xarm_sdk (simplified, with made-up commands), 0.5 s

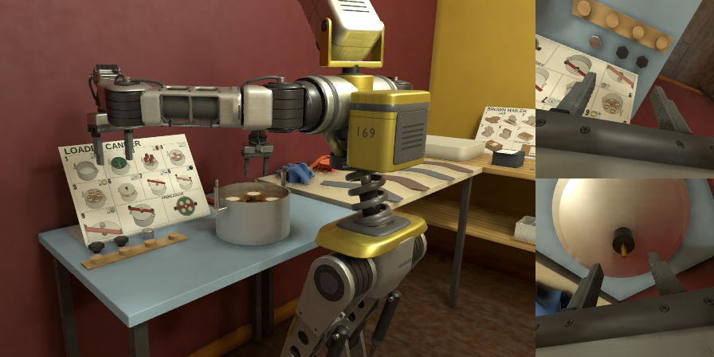R 605 -207 104, 19 -10 -98, 43 90 -1, 60. L 511 378 255, 0 0 -100, -15 99 0, 74. Base. Camera -543 821 469, 70 -67 -24, -69 -73 0
right.set_servo_cartesian([605.1, -207.3, 103.7, -179.7, 12.3, 154.3])
right.set_gripper_position(467)
left.set_servo_cartesian([510.8, 377.6, 255.1, -179.9, 0.2, -171.4])
left.set_gripper_position(569)
base.move(0.0, 0.0, 0.0)

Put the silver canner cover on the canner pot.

right.set_servo_cartesian([605.7, -206.6, 72.3, -179.7, 12.3, 154.2])
left.set_servo_cartesian([510.8, 377.7, 255.0, -179.9, 0.2, -171.4])
base.move(-0.1, 0.0, 0.0)
